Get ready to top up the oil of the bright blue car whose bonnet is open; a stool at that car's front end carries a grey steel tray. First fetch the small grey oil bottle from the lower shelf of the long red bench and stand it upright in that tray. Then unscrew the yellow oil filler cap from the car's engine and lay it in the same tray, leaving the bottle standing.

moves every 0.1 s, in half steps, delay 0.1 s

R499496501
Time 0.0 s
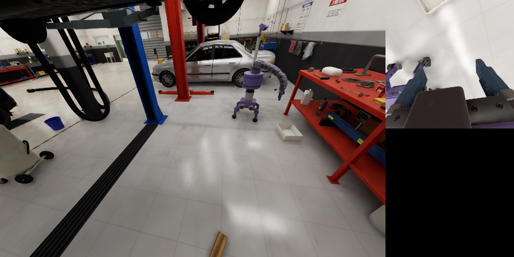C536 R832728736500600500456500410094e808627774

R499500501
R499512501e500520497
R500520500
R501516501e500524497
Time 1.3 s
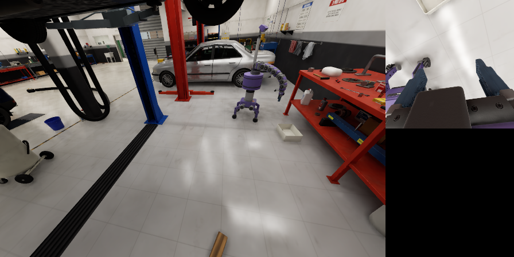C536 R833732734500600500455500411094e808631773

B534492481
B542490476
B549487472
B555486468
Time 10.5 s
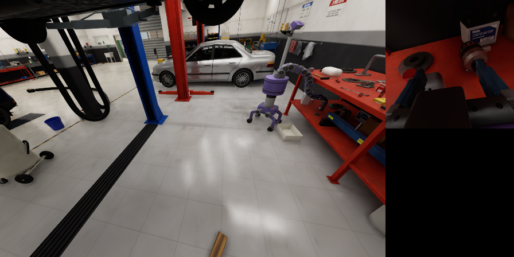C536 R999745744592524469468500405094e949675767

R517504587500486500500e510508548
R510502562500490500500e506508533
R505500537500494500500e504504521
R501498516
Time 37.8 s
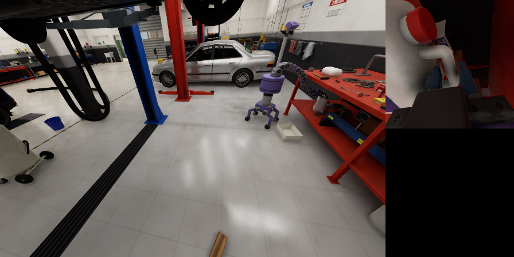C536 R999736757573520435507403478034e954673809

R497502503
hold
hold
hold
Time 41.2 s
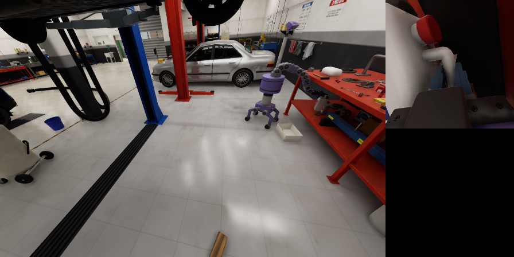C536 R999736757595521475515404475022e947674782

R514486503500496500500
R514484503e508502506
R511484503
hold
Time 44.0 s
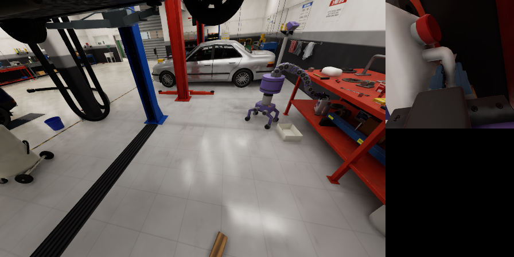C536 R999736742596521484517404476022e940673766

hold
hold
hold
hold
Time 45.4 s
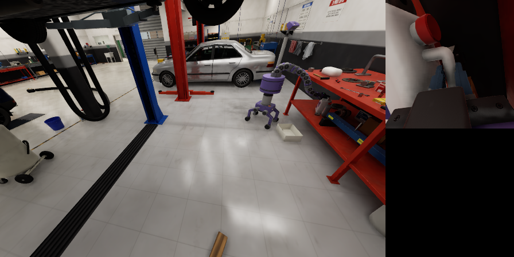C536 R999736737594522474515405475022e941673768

hold
hold
hold
hold
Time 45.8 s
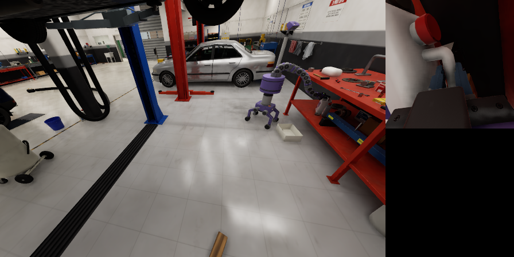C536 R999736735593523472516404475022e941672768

hold
R499476496499502496500
R503476506
R510476519499500496500
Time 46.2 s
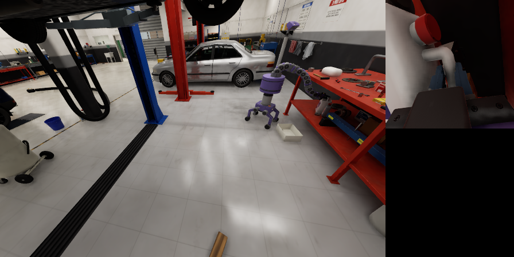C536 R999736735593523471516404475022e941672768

R515476533
R524476549500496494500
R530478560502492493500
R527480563502490493500
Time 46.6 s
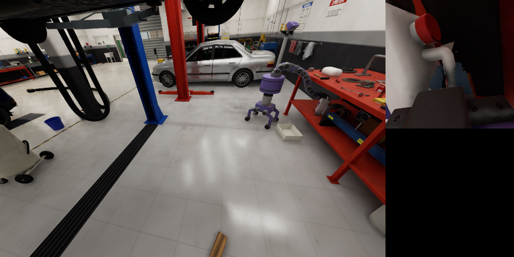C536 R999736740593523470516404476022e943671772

R520478558500492494500
R512468555499494496500
R509470558499494496500
R507470560
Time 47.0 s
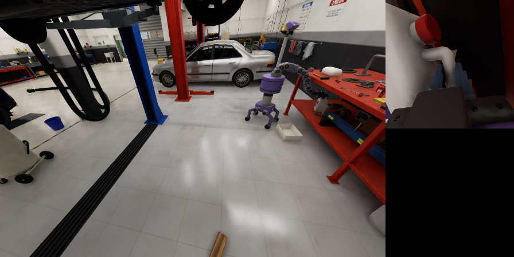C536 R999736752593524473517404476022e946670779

R502472559503494492500
R497472558
R497470555500494492500
R497470555
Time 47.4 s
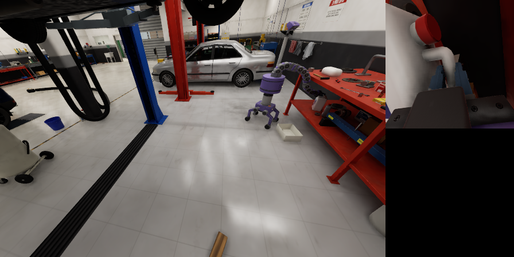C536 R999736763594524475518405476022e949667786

R496470556500494492500
R497470555
R497470555499494490500
R496470556500494489500
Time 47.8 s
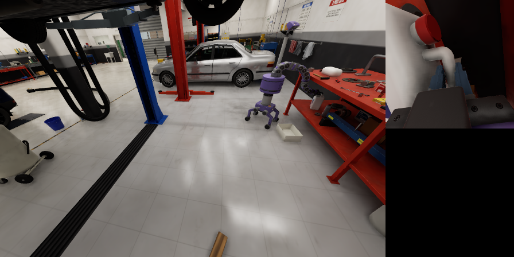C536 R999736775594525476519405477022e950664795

R496472559502494490500
R497472558502494490500
R497472555
R496472556500494489500
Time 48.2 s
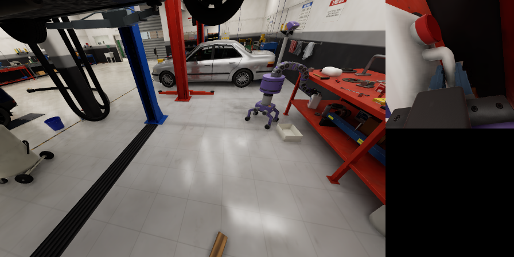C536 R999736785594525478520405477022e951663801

R495472555
R496470556
R497472558502494490500
R497472561
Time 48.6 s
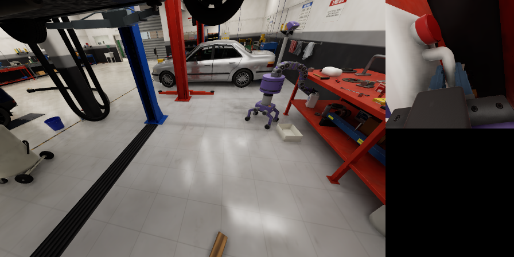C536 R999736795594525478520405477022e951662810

R496472556
R495470555500496489500
R496470556500494489500
R496472559
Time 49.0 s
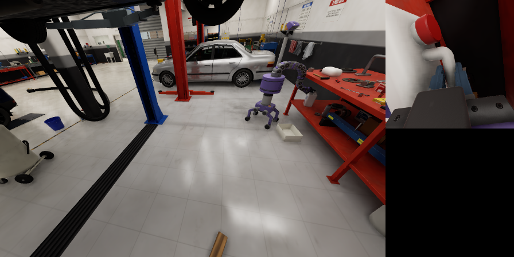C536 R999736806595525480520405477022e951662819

R496472559502494490500
R495472555
R495472552
R496470545500496489500
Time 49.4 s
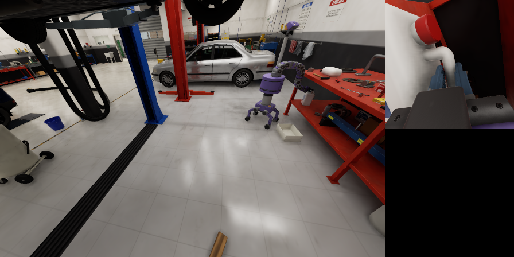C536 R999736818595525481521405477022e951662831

R499470540
R501472530
R501470524500496489500
hold
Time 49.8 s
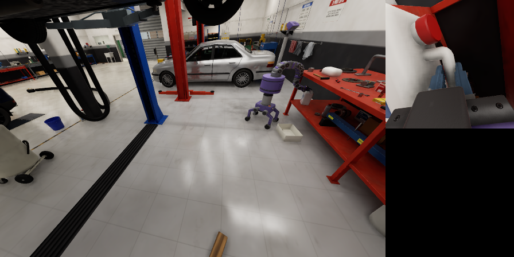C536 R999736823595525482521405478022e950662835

R504470510
hold
hold
R500476506
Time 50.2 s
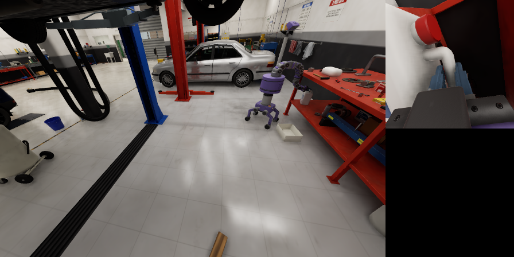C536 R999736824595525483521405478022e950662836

R498482504
R498486504
R503498509499498493512
hold
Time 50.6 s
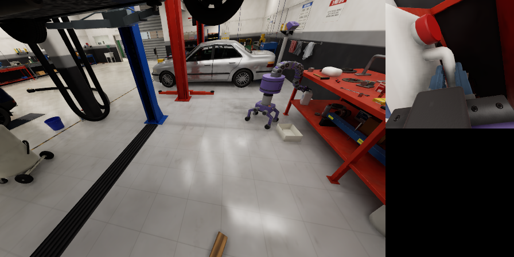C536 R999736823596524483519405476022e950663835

hold
hold
hold
R487496501
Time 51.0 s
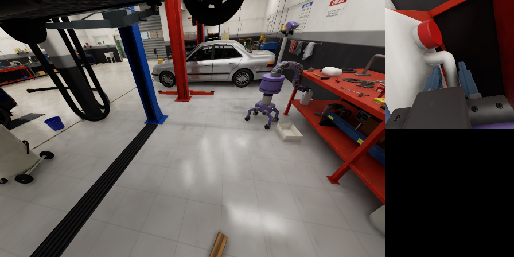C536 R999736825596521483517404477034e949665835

R476492504
R463488505
R455484508
R440482510
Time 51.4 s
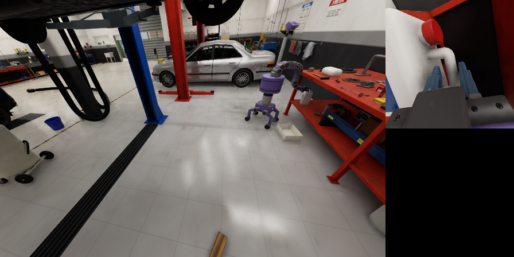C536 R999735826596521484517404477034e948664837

R430480511
R429480513
R435480513
R443486510
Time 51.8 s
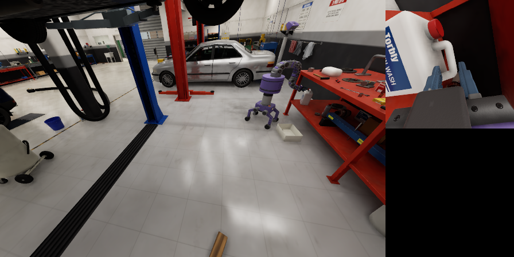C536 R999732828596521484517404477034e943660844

R457486508
R474490502
hold
hold
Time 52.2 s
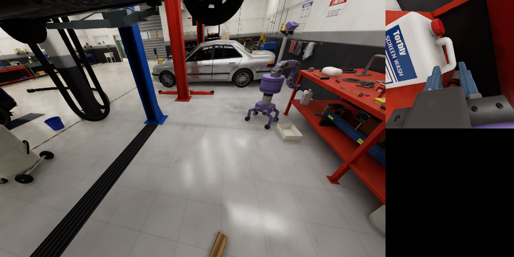C536 R997730829596521484517404478034e939660850

R499496501
hold
R500498497501502499500
R503500486507504499500
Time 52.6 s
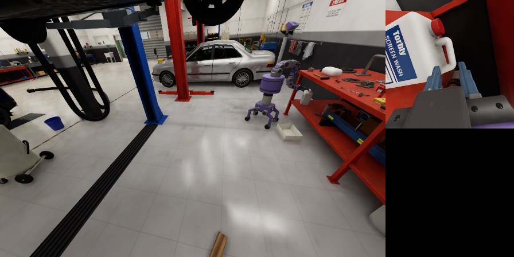C536 R997730829596521483517404477034e939660851

R505504470514508500500
R507510452521512502500
R510514438527516502500
R512516422534522501500
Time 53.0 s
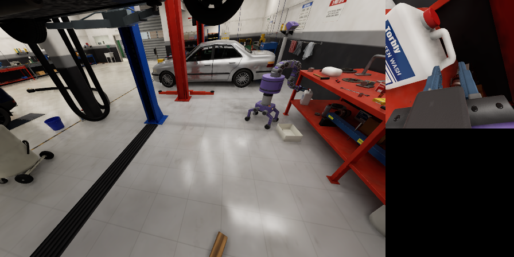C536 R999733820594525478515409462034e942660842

R512516408538526499500
R511520396542528498500
R508520384547530497500
R504518374548532495500
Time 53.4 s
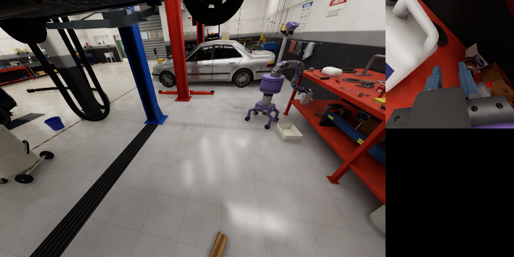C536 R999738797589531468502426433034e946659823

R496518371550534494500
R489516364548536493500
R482514362547536491500
R476510362544536488500
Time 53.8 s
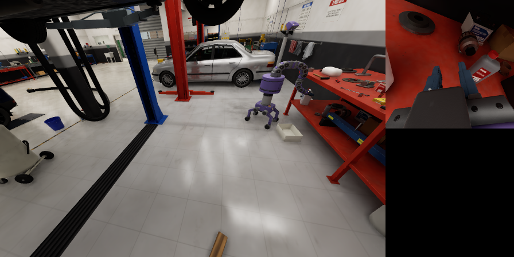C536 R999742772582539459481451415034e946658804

R469512366541536488500
R463508375537534489500
R459506385533530491500
R461504396529528489500
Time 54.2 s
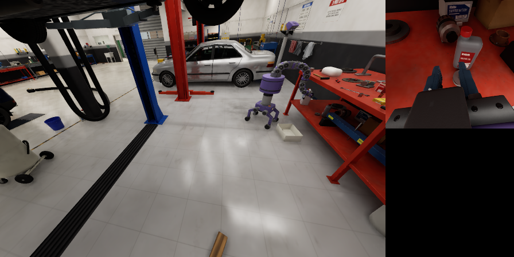C536 R993745740573547451453482414034e940657776

R461504410524524491500
R463502427517520492500
R471498447513516493500
R481498468510510496500
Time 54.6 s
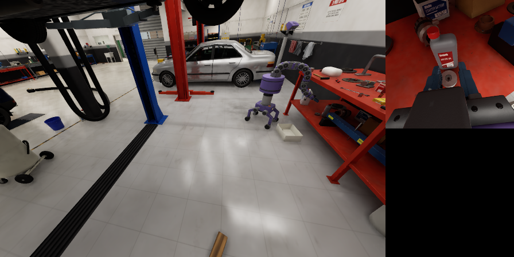C536 R987746725569549447440497420034e935656766

R489498483
hold
hold
hold
hold
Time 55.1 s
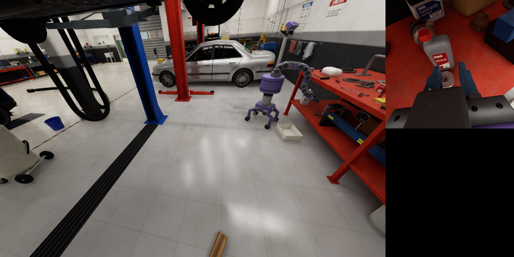C536 R985746722568550446438500422034e933656763

hold
hold
R499498501
hold
hold
R499496501
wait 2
B503495505
B509485514
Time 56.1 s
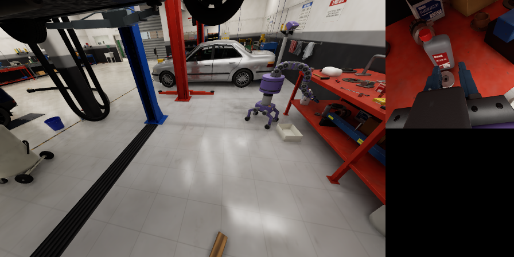C536 R985746722568550446438500422034e933656763

B516473526
B522463535
B527455543
B530450549
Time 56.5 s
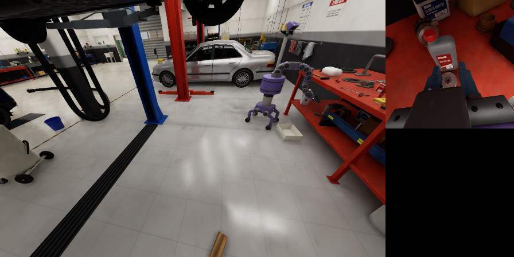C536 R989746721571550451443500418034e933656758

B533447553
B533447553
B532449551
B529454546
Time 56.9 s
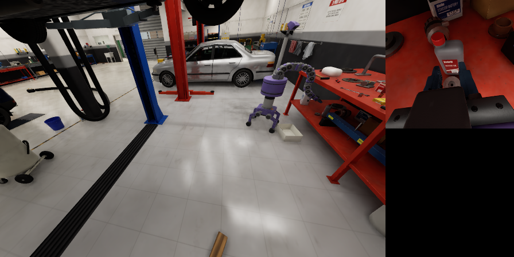C536 R997746719579550464459500409034e937656746

B525461539
B519470530
B513480520
B506490510
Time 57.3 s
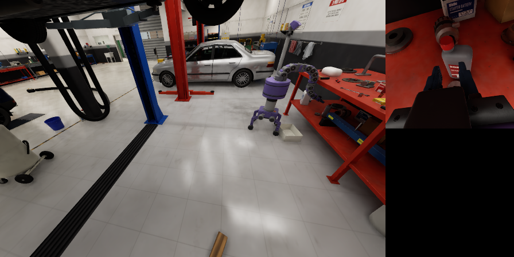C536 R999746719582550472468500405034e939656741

hold
hold
hold
hold
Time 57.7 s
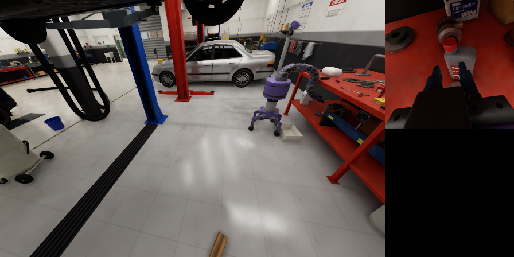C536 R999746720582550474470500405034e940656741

hold
hold
hold
hold
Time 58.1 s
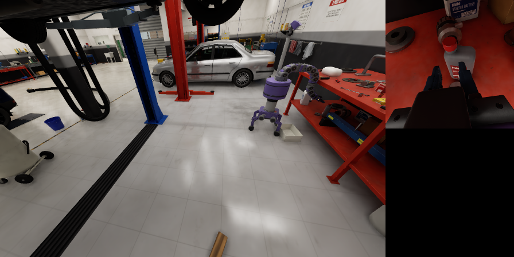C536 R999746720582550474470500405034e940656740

R509502495499500496531
R521508491499500493500
R530514488497500491500
R538514485497500489500
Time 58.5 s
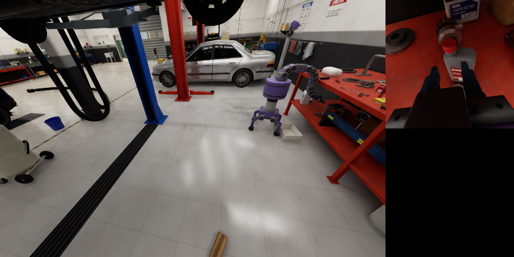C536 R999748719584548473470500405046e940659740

R546516484496500490500
R551516481497502491500
R550508483
R543504484501500501500
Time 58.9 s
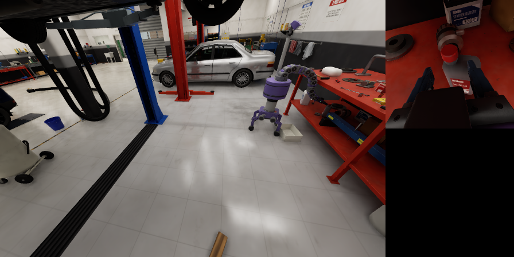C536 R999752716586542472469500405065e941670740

R537498487501500504500
R530496488501500504500
R520496492501500504500
R511498495
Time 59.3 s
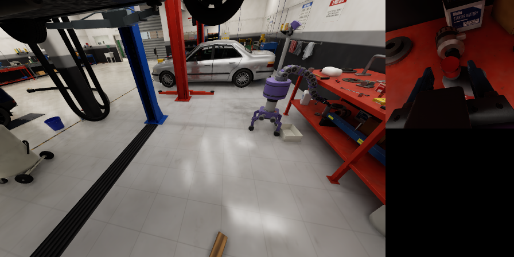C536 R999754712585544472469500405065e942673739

hold
hold
hold
hold
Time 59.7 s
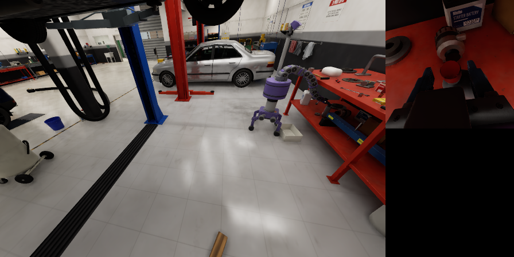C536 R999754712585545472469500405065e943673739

hold
R499496499
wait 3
R499496499500500500460
R499496499500500500460
R499496499500500500460
R497498500500500500460
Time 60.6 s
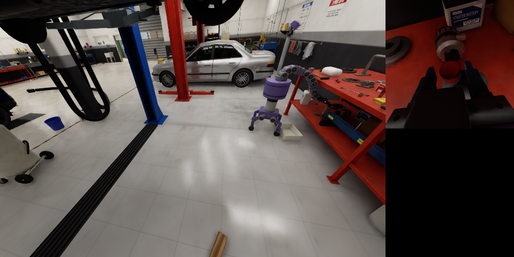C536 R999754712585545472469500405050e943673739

R497498500500500500460
R499498501500500500463
hold
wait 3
R496492501500498497500
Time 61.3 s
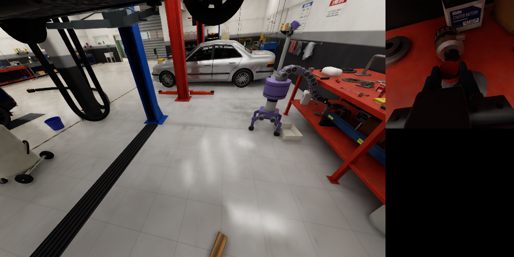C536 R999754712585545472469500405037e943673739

R494486503499498496500
R493478501497500491500
R487464501497502486500
R472450505495502483500
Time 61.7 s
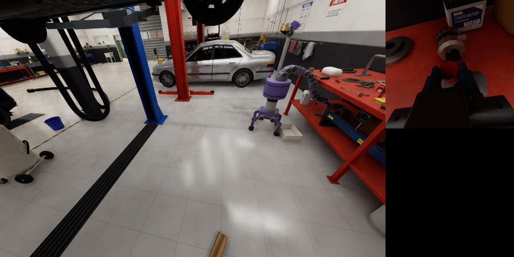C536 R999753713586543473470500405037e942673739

R456442512493500484500
R446442519495500489500
R434456521
R430466523499500499500
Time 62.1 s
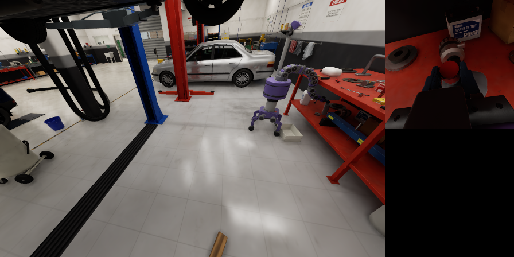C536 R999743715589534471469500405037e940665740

R425478522500500503500
R425478514501500504500
R421482501501502507500
R426484477501504507500
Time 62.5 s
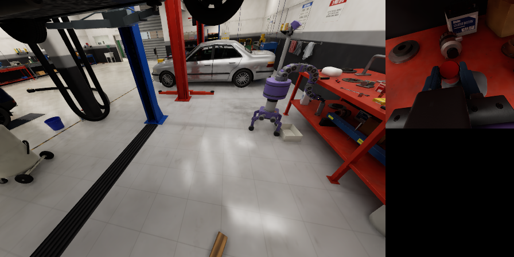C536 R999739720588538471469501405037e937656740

R433486462501504504500
R442490454500506503500
R453484457498506504500
R463486464500504503500
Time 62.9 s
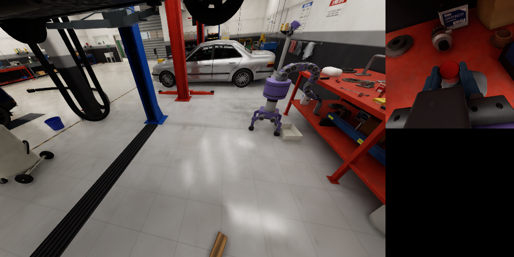C536 R983737712584544469465501406037e930649729

R474486473500502500500
R486490483497502500500
hold
hold
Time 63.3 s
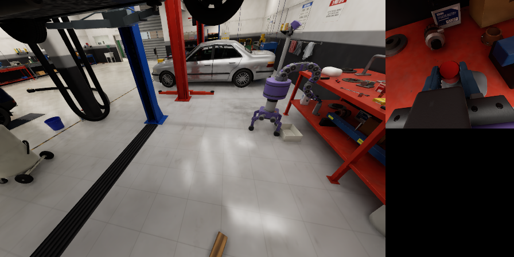C536 R979736708582546467463500407037e928648725

hold
hold
B498499499
B494498498
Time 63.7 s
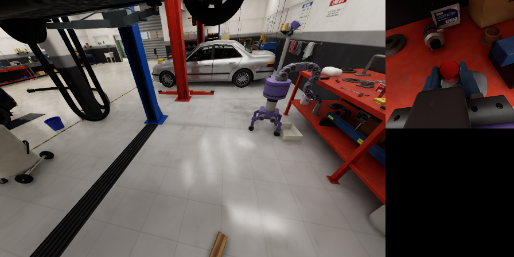C536 R979736708582546467463500407037e928648725

B489497497
B484495496
B479494494
B475492493
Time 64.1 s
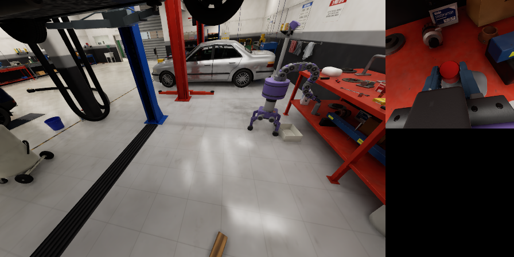C536 R971736707582546466462500408037e921648725

B471491492
B468490491
R497492500497500497500 B463489490
B459488489
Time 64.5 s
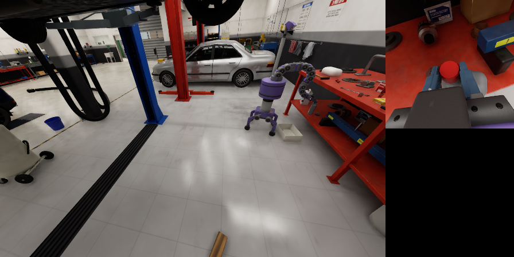C536 R958736706581546464460500409037e910648725

B455487487
R497492500499500501500 B452486486
B448485485
B445484485
